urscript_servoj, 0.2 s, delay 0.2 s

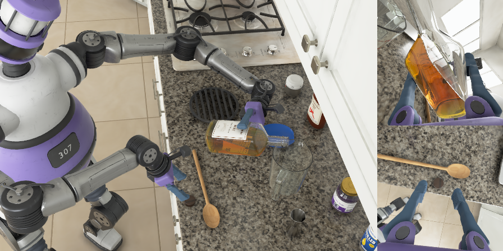R joints 98 4 -96 82 -99 61 -142, 543 114 1008, 36 35 -87, 70 -71 0, 56. L joints 74 58 -80 62 -3 69 -26, 616 335 1073, 31 -95 0, -29 -9 95, 98. Torso joints 233. Camera 1017 -504 2171, -39 53 -75, 79 61 2
servoj([1.7099, 0.0784, -1.6836, 1.4394, -1.7345, 1.0583, -2.4793]) # right
rq_move(112) # right
servoj([1.2865, 1.0160, -1.4018, 1.0739, -0.0483, 1.2120, -0.4515]) # left
rq_move(6) # left
set_torso([0.233])

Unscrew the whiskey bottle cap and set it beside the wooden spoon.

servoj([1.7111, 0.0809, -1.6839, 1.4452, -1.7366, 1.0580, -2.4753]) # right
servoj([1.2943, 1.0212, -1.4078, 1.0838, -0.0397, 1.2075, -0.3962]) # left
rq_move(30) # left
